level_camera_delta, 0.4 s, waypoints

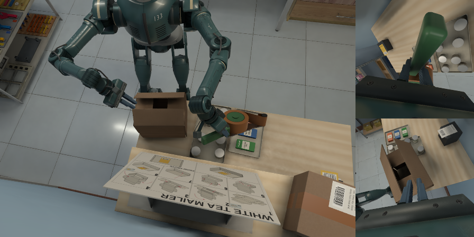R -260 920 429, 59 79 -18, -29 0 -96, 12. L 122 916 293, 47 86 -20, -54 46 70, 22. Base. Camera 1228, -6 93 36, 100 7 0

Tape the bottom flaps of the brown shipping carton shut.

R620512517491536483554 L403414487474489511478 B500500500
